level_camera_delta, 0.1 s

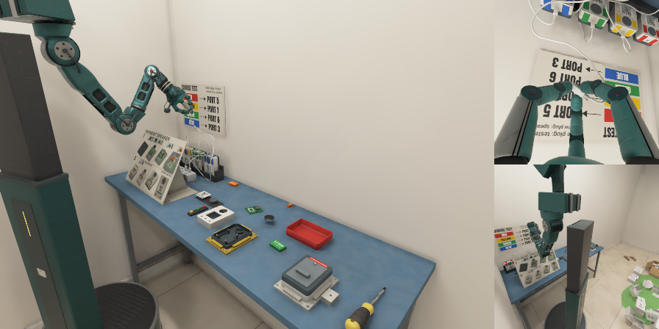R -293 208 1423, 42 69 59, -60 -28 75, 14, tips 0 -16 152, 13 7 152, -12 7 152. Base. Camera 1404, 0 33 94, 100 0 0

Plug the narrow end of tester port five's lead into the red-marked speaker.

R464510545503496502486t500501499i495498498m505500498 B500500500
